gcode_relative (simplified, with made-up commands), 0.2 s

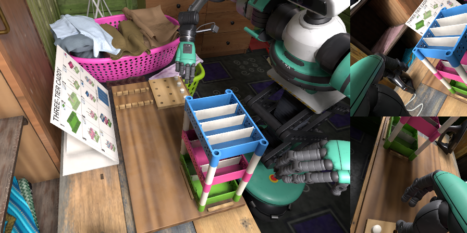R 436 -216 173, 0 1 -100, 49 87 1, 30, tips 15 25 125, 24 69 126, 6 69 126, -10 41 66, -21 39 59. L 519 364 360, 17 -18 -97, -67 70 -25, 96, tips 15 12 123, 21 -106 124, 4 -106 125, -12 -107 122, -28 -104 102. Base. Camera 863 449 752, -34 -61 -72, -89 45 4

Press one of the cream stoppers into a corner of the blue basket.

T1 G91 G1 X-4.9 Y-12.7 Z-40.0 A0.3 B-0.1 C-0.6 S29.8
